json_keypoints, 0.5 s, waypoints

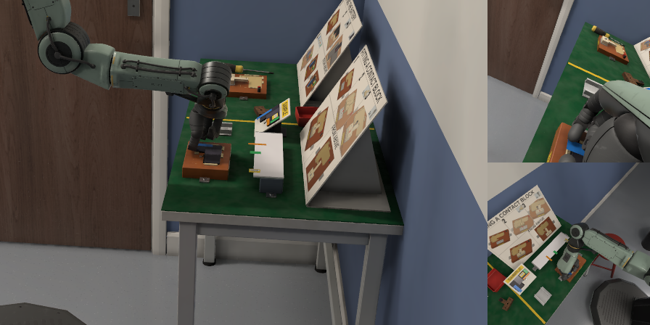R 496 -10 32, -19 8 -98, 42 91 -1, 8, tips 22 37 129, 24 76 131, 8 52 89, -13 49 80. Base. Camera 30 -1814 861, 29 86 -42, 96 -29 5
{"arm": {"points": [518.2, -19.3, 149.3, 490.0, -22.9, 31.9, 501.9, 2.6, 31.6], "thumb": [21.9, 36.9, 129.0], "index": [23.7, 76.3, 130.5], "middle": [8.3, 52.0, 88.9], "ring": [-13.3, 48.7, 79.5]}, "base": [0.0, 0.0, 0.000]}

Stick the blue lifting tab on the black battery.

{"arm": {"points": [517.5, -21.9, 150.1, 488.7, -26.6, 32.8, 501.6, 0.8, 32.4], "thumb": [22.0, 36.3, 129.2], "index": [22.9, 78.8, 130.5], "middle": [8.3, 52.0, 88.6], "ring": [-13.3, 48.8, 79.7]}, "base": [-0.2, 0.0, 0.000]}
